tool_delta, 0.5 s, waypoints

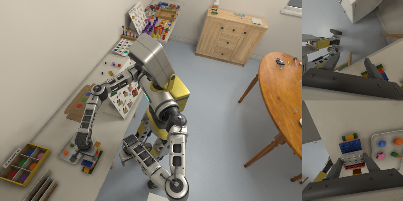R -269 1018 438, 0 100 0, -96 0 28, 62. L -22 945 395, 0 100 0, -88 0 -47, 74. Base. Camera 1892, 7 74 67, 100 -10 0

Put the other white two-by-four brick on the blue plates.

R496501520500499500490 L500501500500500500500 B500500500
